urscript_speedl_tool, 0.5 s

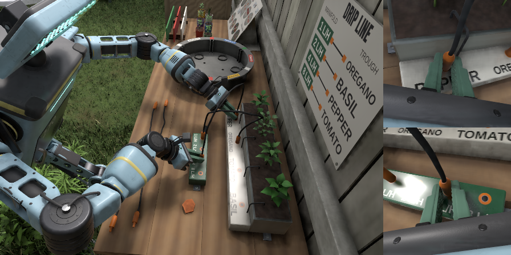R 39 713 562, 74 62 28, 35 1 -94, 14. L 190 705 781, 75 53 -40, -47 0 -88, 14. Base. Camera 771, 1 71 71, 100 -2 0

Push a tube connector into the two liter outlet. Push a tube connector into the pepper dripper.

speedl(in_tool([0.000, 0.000, 0.000, 0.00, 0.00, 0.00]), a=5) # right
rq_move(185) # right
speedl(in_tool([0.000, 0.000, 0.000, 0.00, 0.00, 0.00]), a=5) # left
rq_move(185) # left
set_base([0.000, 0.000, 0.000])
